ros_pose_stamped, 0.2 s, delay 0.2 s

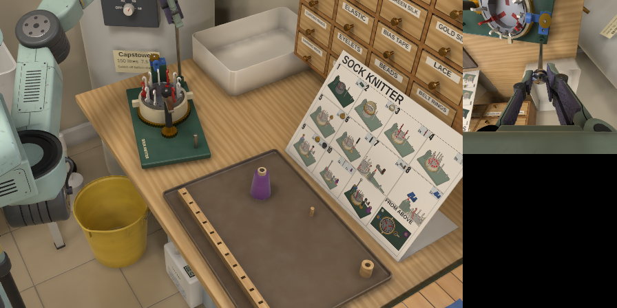R 714 456 245, 26 -6 -96, 12 99 -3, 24. Base. Camera 195 -811 1016, 35 64 -68, 88 -47 2
pose: {position: {x: 0.7138, y: 0.4565, z: 0.2449}, orientation: {x: 0.055, y: 0.989, z: -0.024, w: 0.135}}
gripper: {position: 0.0243}
base: {forward: 0.0000, left: 0.0000, turn_left: 0.000}

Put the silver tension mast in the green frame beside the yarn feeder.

pose: {position: {x: 0.7149, y: 0.4554, z: 0.2425}, orientation: {x: 0.056, y: 0.989, z: -0.024, w: 0.135}}
gripper: {position: 0.0007}
base: {forward: 0.0001, left: -0.0001, turn_left: 0.000}
